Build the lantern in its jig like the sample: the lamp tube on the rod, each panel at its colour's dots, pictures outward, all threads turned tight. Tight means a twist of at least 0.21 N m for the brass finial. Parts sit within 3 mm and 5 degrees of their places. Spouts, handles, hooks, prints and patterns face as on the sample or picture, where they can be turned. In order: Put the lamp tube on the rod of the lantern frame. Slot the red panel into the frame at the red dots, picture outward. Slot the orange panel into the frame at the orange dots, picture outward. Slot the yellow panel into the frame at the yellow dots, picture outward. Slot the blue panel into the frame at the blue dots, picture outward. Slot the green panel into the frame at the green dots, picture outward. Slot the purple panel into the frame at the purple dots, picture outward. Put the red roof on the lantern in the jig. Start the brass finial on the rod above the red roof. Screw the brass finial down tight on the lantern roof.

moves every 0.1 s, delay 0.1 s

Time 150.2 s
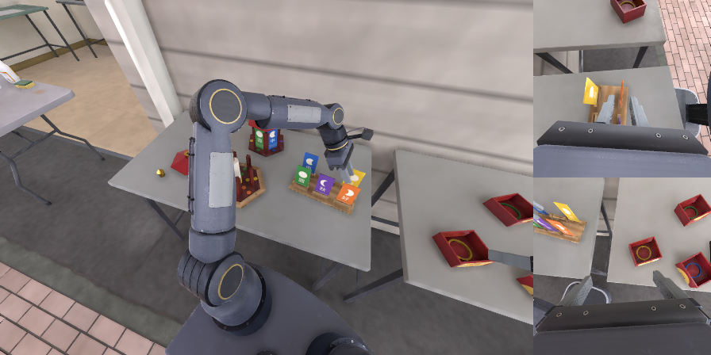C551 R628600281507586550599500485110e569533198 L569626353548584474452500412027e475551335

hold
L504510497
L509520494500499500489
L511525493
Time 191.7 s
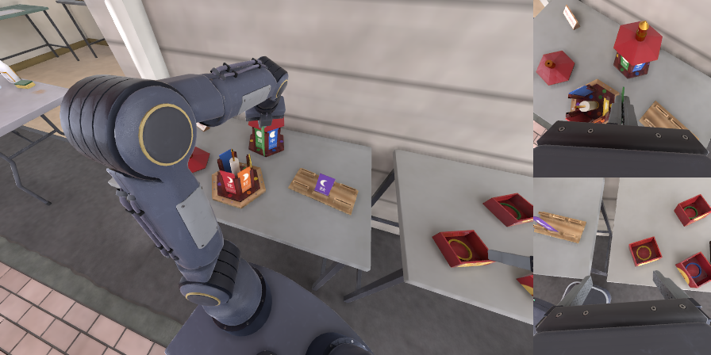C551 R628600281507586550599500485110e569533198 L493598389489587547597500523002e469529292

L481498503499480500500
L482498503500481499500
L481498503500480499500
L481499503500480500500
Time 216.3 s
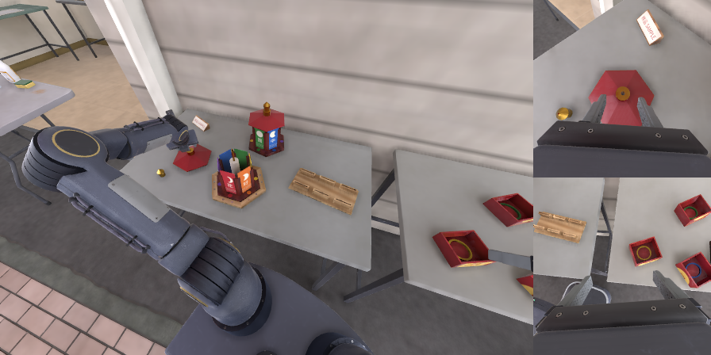C551 R629599281507586550599500485110e569533198 L412643410479582554593500537058e412560309

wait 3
L499510505500501500500
L497520510500502500500
L496526512
L496524512500501500489
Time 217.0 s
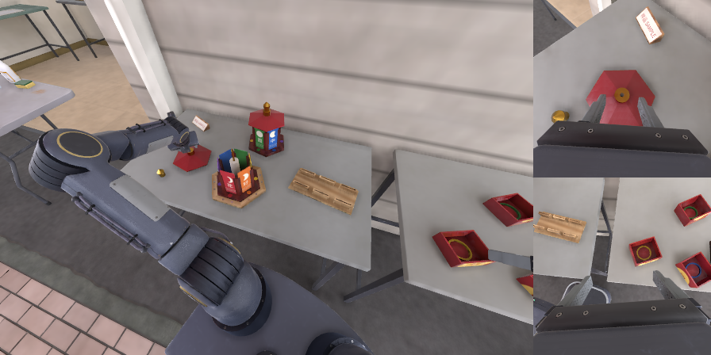C551 R629599281507586550599500485110e569533198 L411648412480582554593500536058e410566313

L497519509
L498512506
L499504502
hold
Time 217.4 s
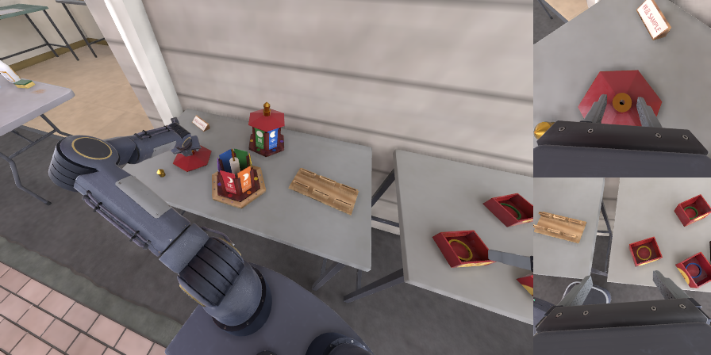C551 R629599281507586550599500485110e569533198 L410656416480582554594500535047e408571317

L500499499
L500499499500500500469
hold
hold
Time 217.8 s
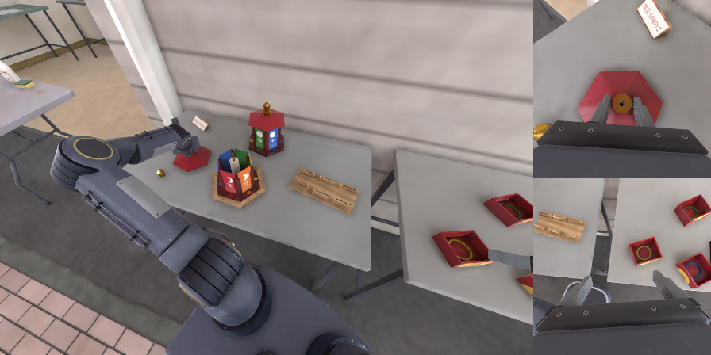C551 R629599281507586550599500485110e569533198 L410656416480582554594500535033e408571317

hold
hold
L500499499
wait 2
L500482498501499500500
L501465498501498500500
L505451496500498500500e512473488
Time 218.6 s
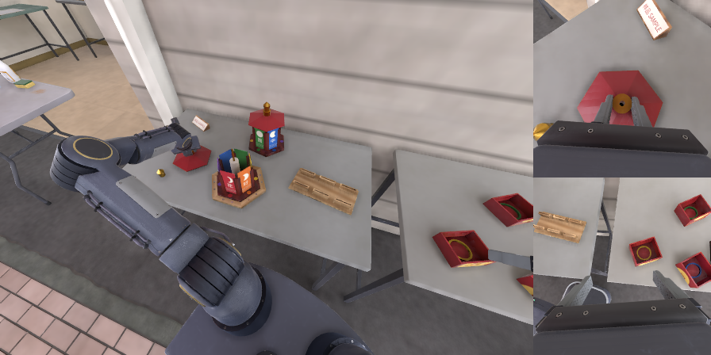C551 R629599281507586550599500485110e570533198 L410654416480582554593499536032e409570316

L508448493500497500500
L514444490500496500500
L519448487500496500500
L524450484500496500500
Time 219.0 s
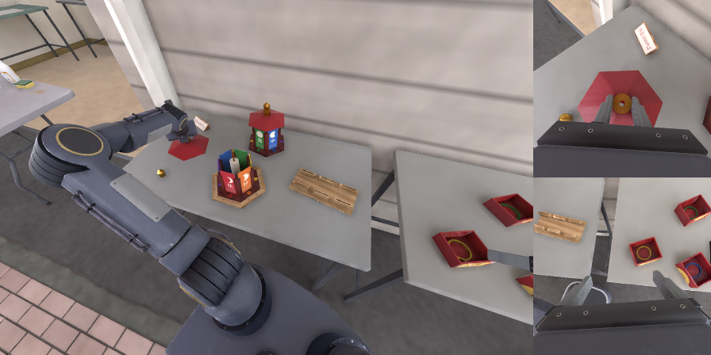C551 R629600281507586550599500485110e570533198 L414630413477582553592499540032e417555308

L527455481500497500500
L532458478500497500500
L535462476500496500500
L539467474500496500500e545469477
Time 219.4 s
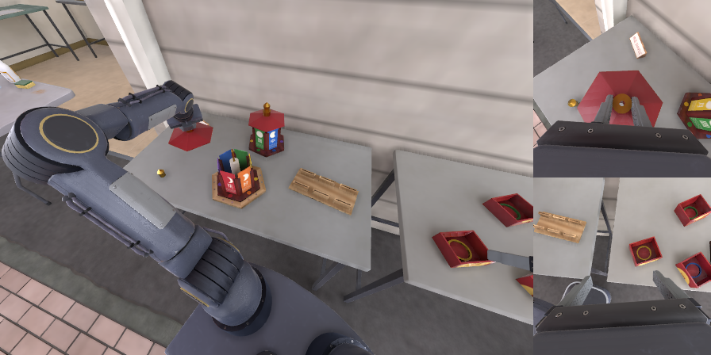C551 R629600281507586550599500485110e569533198 L426612405474582552589499545032e429542299

L541472472499497500500e561467475
L544478471499497500500e579469473
L544482471500496500500e575478473
L546488470500496500500
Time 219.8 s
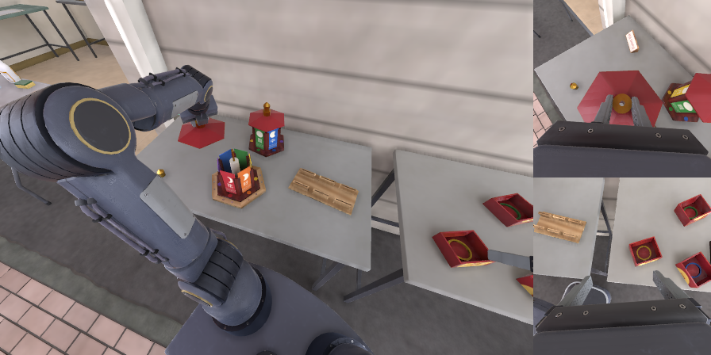C551 R629600281507586550599500485110e569533198 L441602396472582550587500549032e450532292

L545492469500497499500
L541501471500497499500
L534507476500497500500
L524510484e516500491
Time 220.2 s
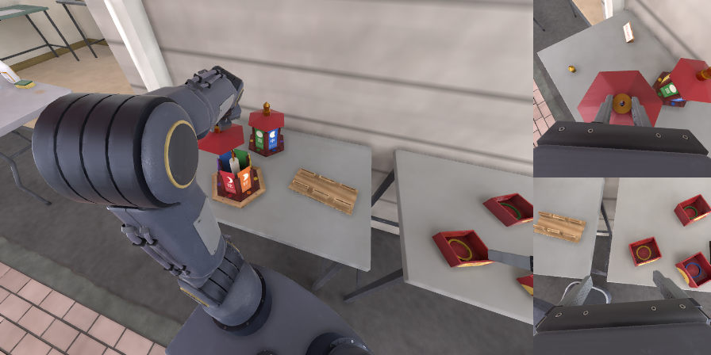C551 R628600281507586550599500485110e569533198 L461600383469582549584500554032e475528279

L513509491499499500500
L505506496
hold
hold
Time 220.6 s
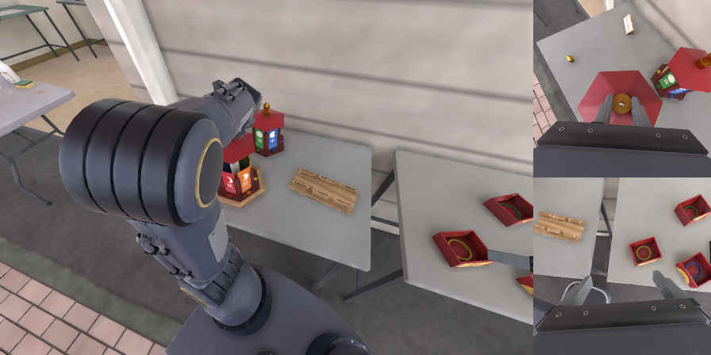C551 R628600281507586550599500485110e569533198 L467603379468582548583500555032e477528278

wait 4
L498500500
hold
hold
hold
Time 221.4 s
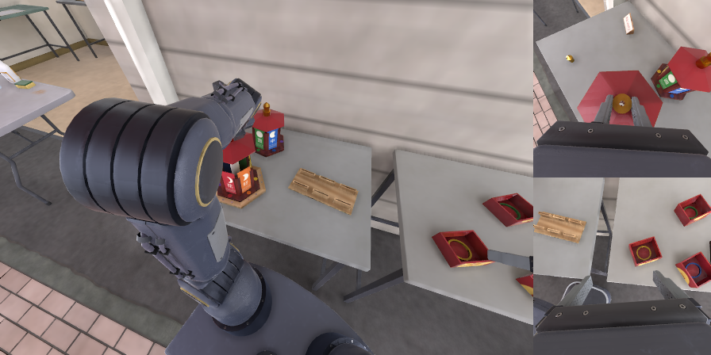C551 R628600281507586550599500485110e569533198 L467603379468582548583500555032e477528278

L500505499
L500511498501500499500
L499512499
L499510499
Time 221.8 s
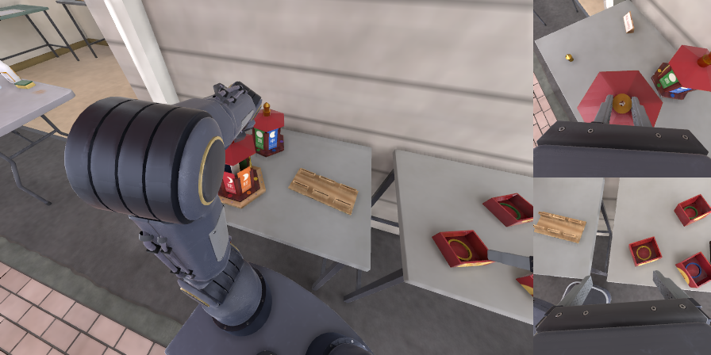C551 R628600281507586550599500485110e569533198 L467606379469582548583500555032e478528279

L500508500
L500507500
hold
L499501499
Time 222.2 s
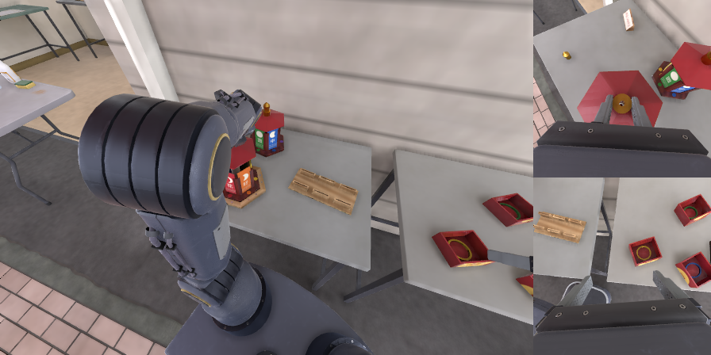C551 R628600281507586550599500485110e569533198 L467609379469582548583499555032e479528280

hold
hold
L499507500501500500500
L499515500502500500500
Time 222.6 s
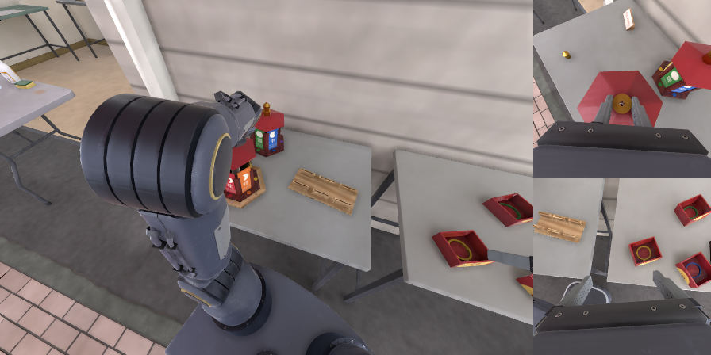C551 R628600281507586550599500485110e569533198 L467611379469582549583499555032e479529281

L499516500
L499514500
L499512500
L499512500
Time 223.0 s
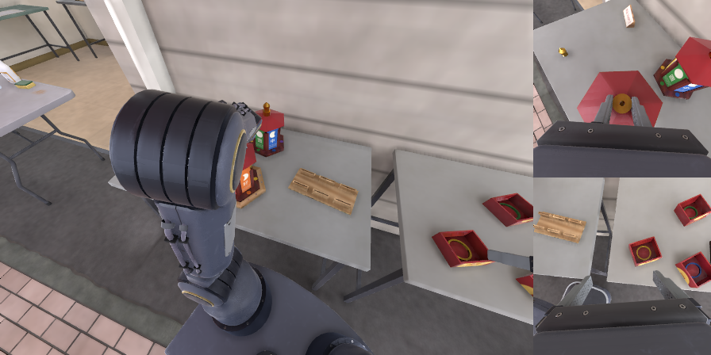C551 R628600281507586550599500485110e569533198 L467617379469581549583498555032e482529283

L499511500499500500500
L499511500498500500500
L499508499
L499505499
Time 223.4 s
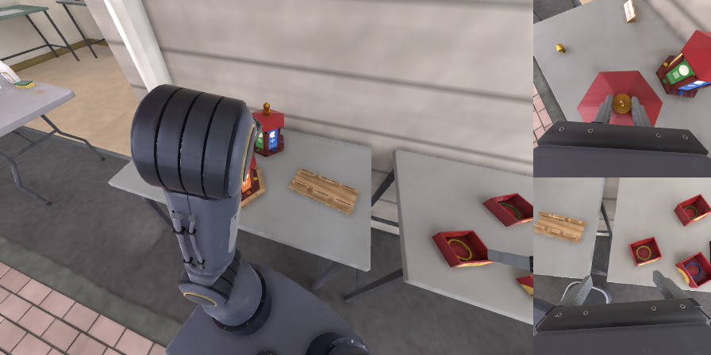C551 R628600281507586550599500485110e569533198 L467622379469582548583499555032e484530286

hold
hold
hold
L499501500500500500517
hold
